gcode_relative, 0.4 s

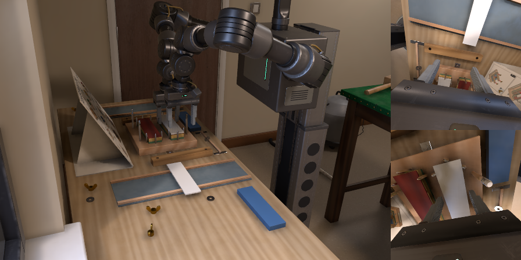R 470 -83 68, 0 0 -100, -100 -5 0, 62. L 480 139 150, 0 0 -100, 100 5 0, 74. Base. Camera 817 1257 661, -30 -86 -42, -95 32 2

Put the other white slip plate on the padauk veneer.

T1 G91 G1 X-0.5 Y-0.8 Z7.8 A0.0 B0.0 C0.0 S73.8
T2 G91 G1 X1.4 Y5.0 Z-2.2
